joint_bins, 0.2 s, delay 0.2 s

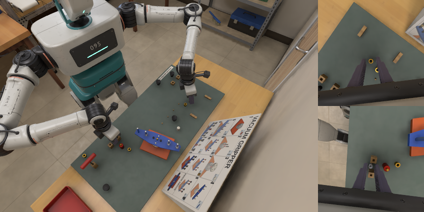R joints 88 45 -95 117 -94 85 -27, 390 -166 44, 0 0 -100, 98 18 0, 22. L joints 91 51 -99 105 -103 86 -69, 481 282 45, 12 17 -98, 82 -58 0, 32. Torso joints 338. Base. Camera 774 -196 863, -39 33 -86, 67 74 -2

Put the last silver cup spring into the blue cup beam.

126 128 127 128 126 127 128 44 128 128 128 128 128 128 128 64 128 128 128 128
